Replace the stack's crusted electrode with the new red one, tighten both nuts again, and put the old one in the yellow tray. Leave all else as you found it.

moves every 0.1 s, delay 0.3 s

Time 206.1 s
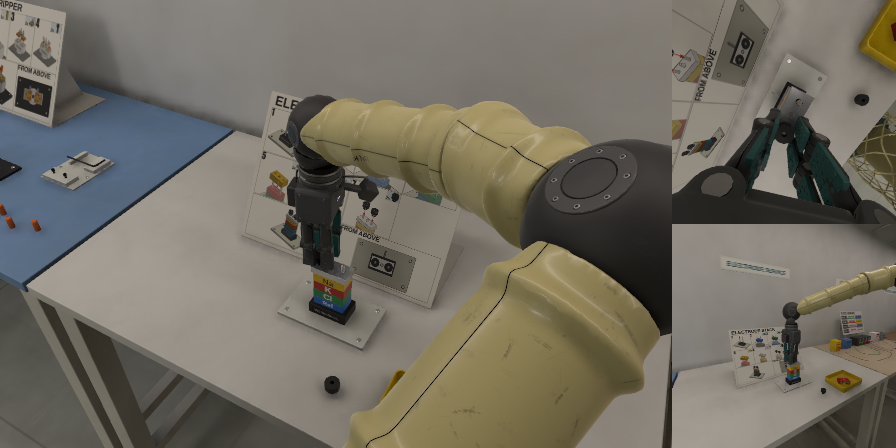C540 R491649417500600500468500405028e537551313

R500496500500471500500
R500495500500455500500
R500496500500450500500
R499498500500449500500e514521500
R499499500500449500500
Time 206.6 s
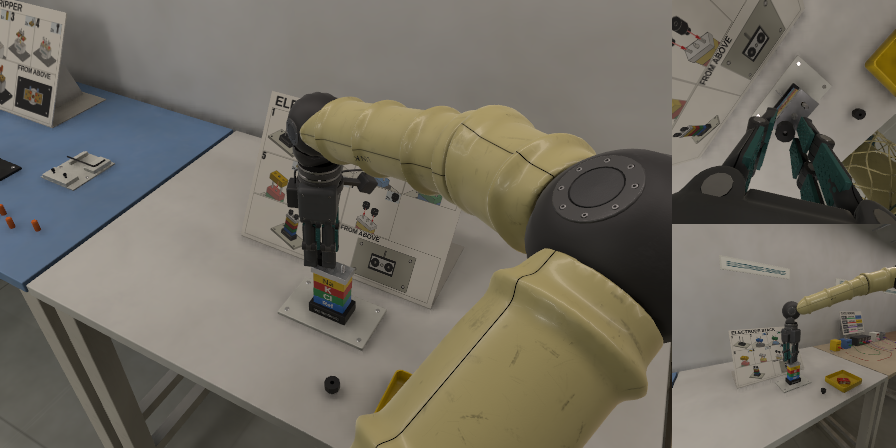C540 R491648417500600500496500400029e538552313

R500500500500449500500
R500500500500449500500
R500500500500449500500
R500500500500449500500
R500500500500449500500
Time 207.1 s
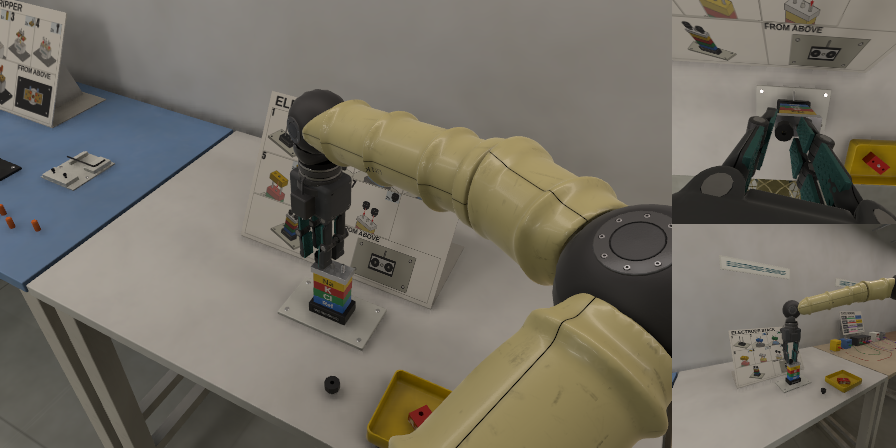C540 R491647417500600500580500439029e545562313

R499500500500449500500
R499501500500449500500e507518502
R499502500500449500500
R500504500499450500500
R500505500500450500500
